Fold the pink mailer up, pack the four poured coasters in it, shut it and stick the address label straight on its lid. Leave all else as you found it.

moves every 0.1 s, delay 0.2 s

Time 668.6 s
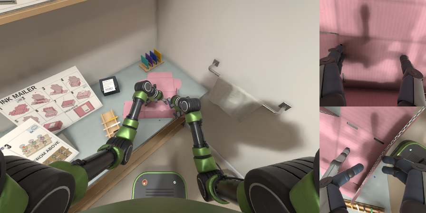C558 R524686357489598516555519419038t500472630i512529634m488526630e557657252 L497697380498598518600501503126t500575646i512426647m488425647e458647286 E500558

R501499485i500498497 Lm500520505
hold
Lm500521505
R500501499
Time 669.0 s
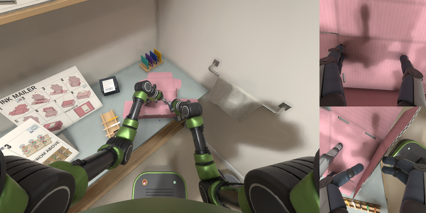C558 R525686352489598516555519419037t500472630i512527631m488526630e558657247 L497697380498598518600501503126t500575646i512426647m488425646e458647286 E500558

Lm500521506
Lt500480506
hold
hold
Lt500481506
R500500499 Lm500522506
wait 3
R503488494502495502500t500496500i500504500m500504500
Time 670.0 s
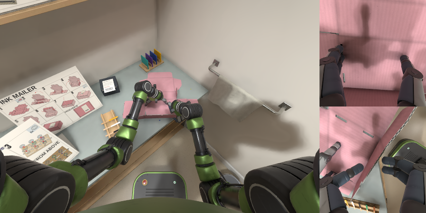C558 R525686351489598516555519419037t500472630i512526631m488526630e558657247 L497697380498598518600502503126t500575645i512426647m488426646e458647286 E500558

R507477489504488505500t500488510i500513510m500513510
R513475484507478510500t500484516i500517516m500518516
R518481484510470515500i500514514m500514514 Lm500522506
R521487484512464518500t500492507
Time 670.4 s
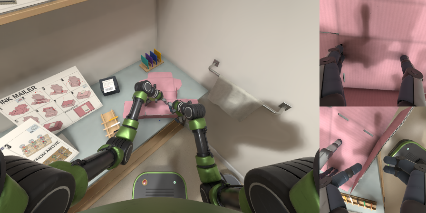C558 R526681348483597517562524425058t500462638i512537639m488537639e559657244 L497697380498598518600502503126t500575645i512426647m488426646e459647286 E500558

R523490486514461520500t500497502
R523491487515460520500
R523492488515460520500
R522499488514461519500
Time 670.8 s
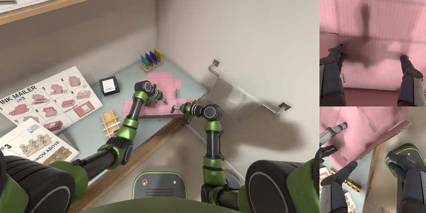C558 R533677343455588517580548464073t500454645i512544646m488544646e558657244 L496697380498598518600502503126t500575645i512426647m488426646e458647286 E500558

R520509490512464517500
R515524493509474513500
R508533497
R503529499
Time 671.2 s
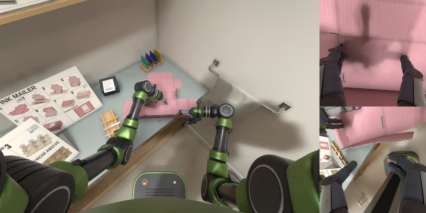C558 R538679340437577510577564497073t500454645i512544646m488544646e560657253 L496697380498598518600502503126t500575645i512426647m488426646e458647286 E500558

R501518500
hold
hold
hold
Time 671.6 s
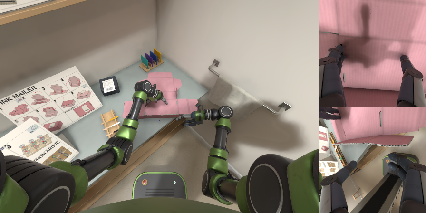C558 R539686340434575507575566502073t500454645i512544646m488544646e561657254 L496697380498598518600502503126t500575645i512426647m488426646e458647286 E500558

hold
R500486497t500504495i500495494m500495494 Lm500523506
R499472495499501499500t500513484i500488484m500488484
R497466495497506496500i500488485m500488485
R493470497495513493500t500511489i500490490m500490490
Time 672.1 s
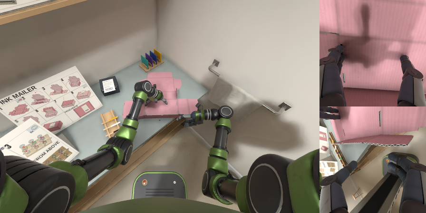C558 R539683339434575507575566502062t500459641i512538641m488538641e561657254 L496697380498598518600502503126t500575645i512426647m488426646e458647286 E500558

R488484501492523489500t500502500i500500499m500500499 Lm500523507
R484497504490530486500t500509497i500494498m500494498
R482506507489534484500t500504499i500496499m500497499
R481510509488536483500t500508495i500494497m500494497 Lm500523506
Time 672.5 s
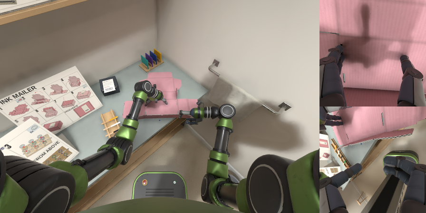C558 R535677339447584514581555477040t500471630i512529631m488529631e559657247 L496697380498598518600502503126t500575645i512426647m488426647e458647286 E500558

R481512510488537482500t500499500i500499500m500499500
R481513511488538482500
R481513513489537482500
R481513517491535483500
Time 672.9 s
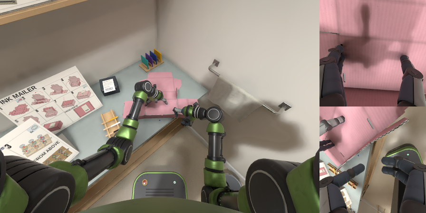C558 R531681342468593517575536445036t500473629i512526630m488526630e558657239 L496697380497598518600502503126t500575645i512426647m488426647e459647286 E500558

R485513522494525488500
R490512525497516493500 Lm500522505
R496509524
R498507522t500499501
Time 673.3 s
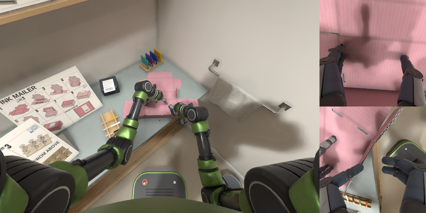C558 R526684348487598516559520422036t500473628i512526631m488527631e559657244 L496697380497598518600502503126t500575645i512426647m488426647e459647286 E500558

R499508522t500498502
R500508524
R500508526t500497503
R499507526
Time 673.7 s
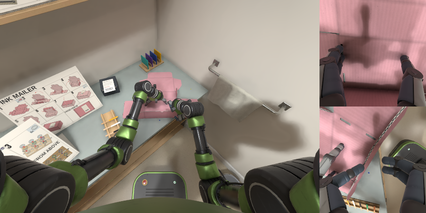C558 R525685355488598516556520420036t500474628i512526631m488527631e558657250 L496697380498598518600502503126t500575645i512426647m488426647e458647286 E500558

R499506527t500500501
R499508527
R500510524t500501499 Lt500480507
R500511521i500497499
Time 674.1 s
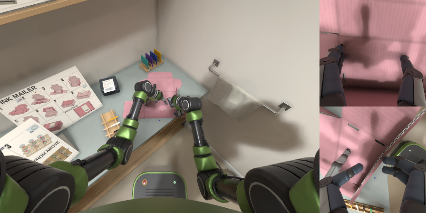C558 R525688363489598515557519420039t500472630i512528631m488527631e556657258 L497697380498598518600502503126t500575645i512426647m488426647e459647286 E500558

R500511517 Lm500522505
R500511514i500496499
R501509510 Lt500480506
R501509509i500494500
